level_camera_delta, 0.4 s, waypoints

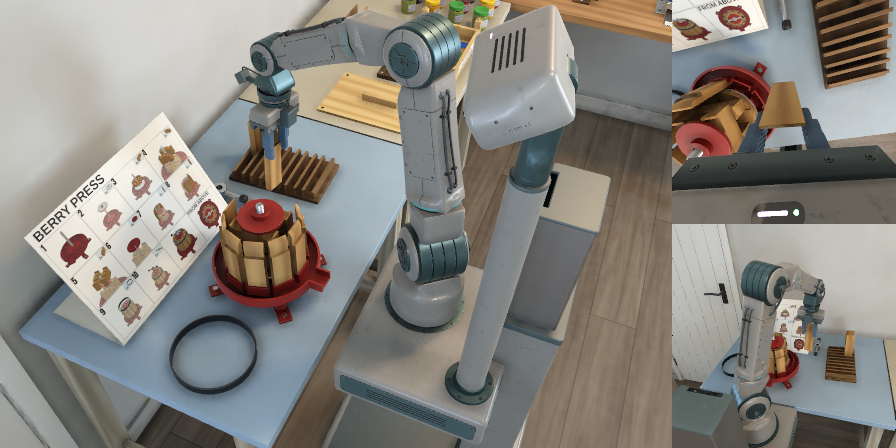R -133 909 1069, -4 100 -6, 53 7 84, 39. Base. Camera 1146, 0 73 68, 100 0 0

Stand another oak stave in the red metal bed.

R533494440498403501490 B500500500
